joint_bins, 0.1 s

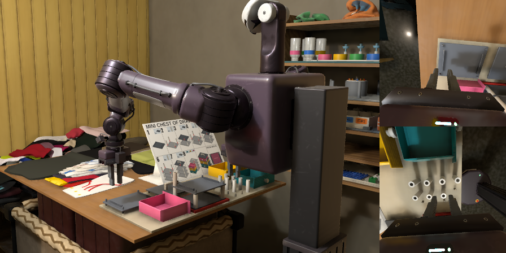R joints 112 57 -128 121 -68 1 60, 395 -251 87, 0 0 -100, -100 0 0, 29. L joints 109 30 -126 80 -66 20 -40, 566 216 117, 0 0 -100, 0 -100 0, 22. Torso joints 785. Base. Camera -620 990 554, 71 -69 -17, -70 -72 0

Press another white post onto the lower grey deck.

125 127 127 127 130 126 128 68 128 128 128 128 128 128 128 52 128 128 128 128
